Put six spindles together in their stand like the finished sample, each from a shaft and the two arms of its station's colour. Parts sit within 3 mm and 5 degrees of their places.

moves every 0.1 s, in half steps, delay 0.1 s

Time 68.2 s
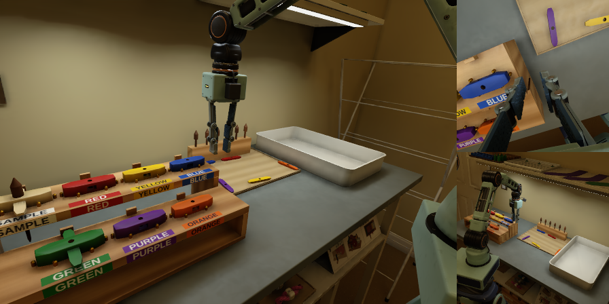C521 R497557411500600499585500553028e561452364

R534594557502504499500
R524600540
R515590524503502500500
R505570511501502502500
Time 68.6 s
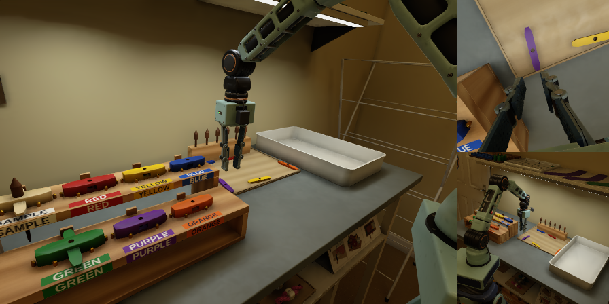C521 R506578426501600498586500551028e557460374

R502546503
R500530500500502500500
R499516498
hold
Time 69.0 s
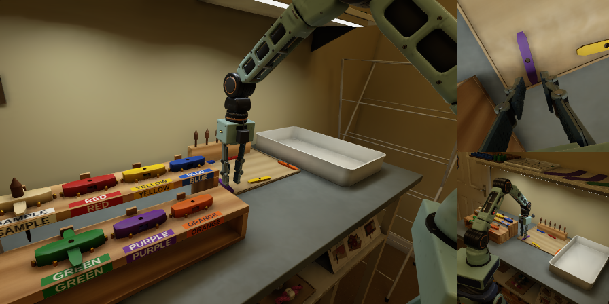C521 R507590428500600498587501549028e554465378

R500498500
hold
hold
hold
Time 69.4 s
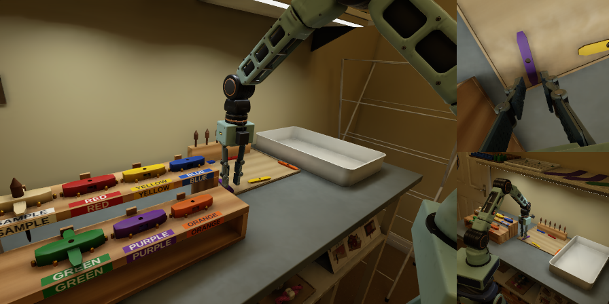C521 R507591428500600498587500549028e553465378

R500512500
R500522500
R498524501
R498522501
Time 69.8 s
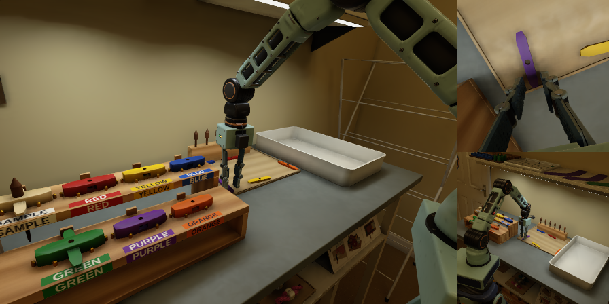C521 R507594428500600498587500549028e553466379

hold
R500504500
hold
R502500499500500500472
hold
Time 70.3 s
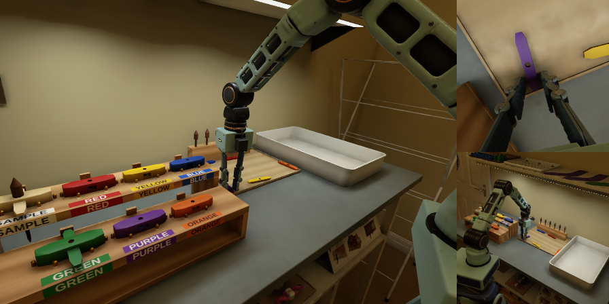C521 R507596428500600498587501549028e552468380

hold
hold
hold
hold
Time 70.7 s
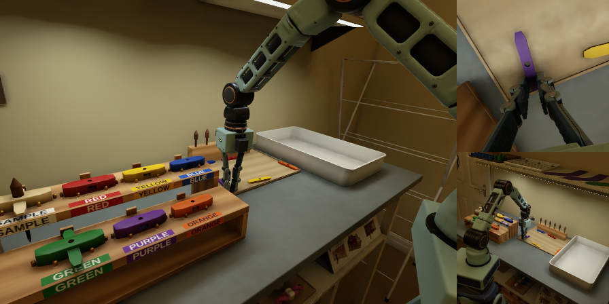C521 R507596428500600498587500549015e552468380

hold
hold
R499470498
R498438497
R497406485
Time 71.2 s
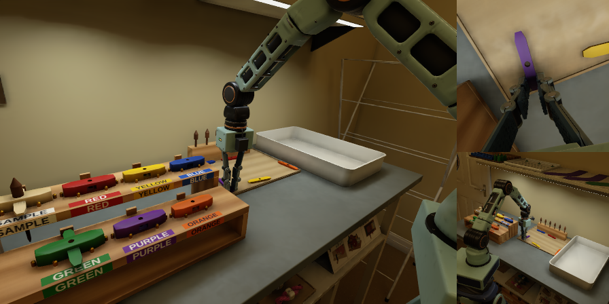C521 R507594428500600498587501549015e553466379

R493388470500498500500
R487384448499496498500
R480396428499496498500
R474414410499494498500
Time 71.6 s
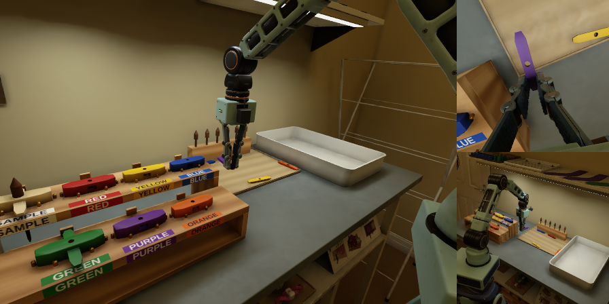C521 R505571422500600499586501550015e559455369

R471432395499494498500
R468452387498496497500
R463464381498496497500
R463478374497494500500
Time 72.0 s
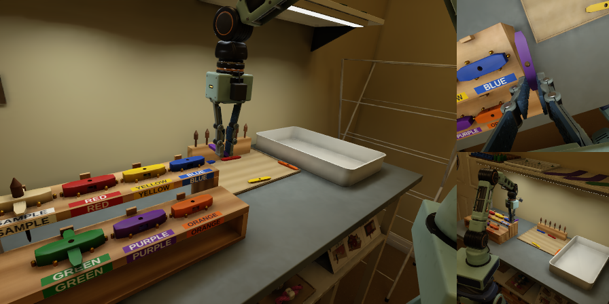C521 R499555400501600499584500554015e565447356

R465488377
R464494375497496500500
R461500375499494498500
R462508379499494498500
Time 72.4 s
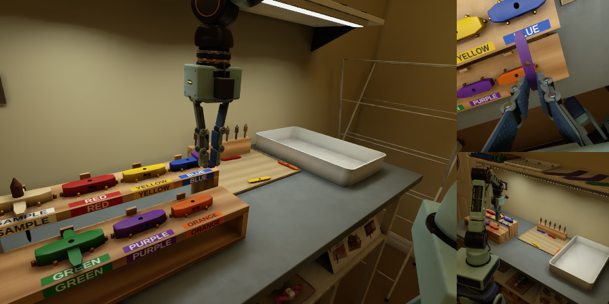C521 R491551372502600498582500557015e566444347

R464516378
R465530380498496501500
R466546384498494501500
R472562410
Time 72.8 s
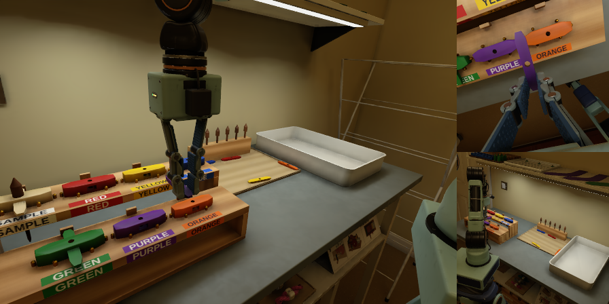C521 R483555345503600498580499559015e560446339

R481572440497496500500
R491560470
R497542490498498501500
R499522498
